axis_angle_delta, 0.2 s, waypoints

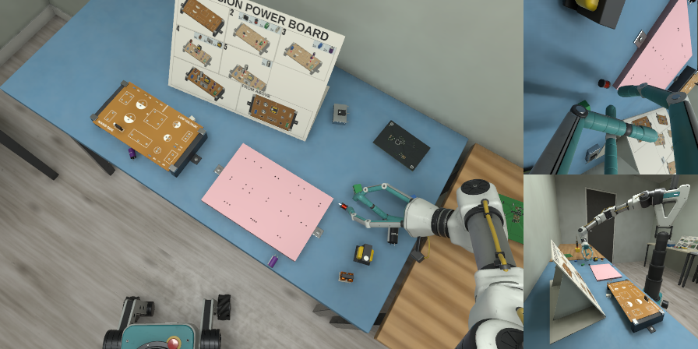R 419 -551 47, 35 63 -70, 34 61 72, 47, tips 0 54 154, 15 9 199, -16 9 200. Base. Camera 160 -290 983, 34 -3 -94, -1 -100 3

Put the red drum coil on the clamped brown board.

position: 0.3 0.4 -1.4; rotation: -0.35 0.33 0.88 0.5; gripper: 4.7; thumb: 0.0 0.0 0.0; index: 0.0 0.0 0.0; middle: 0.0 0.0 0.0
base: 0.0 0.1 0.0
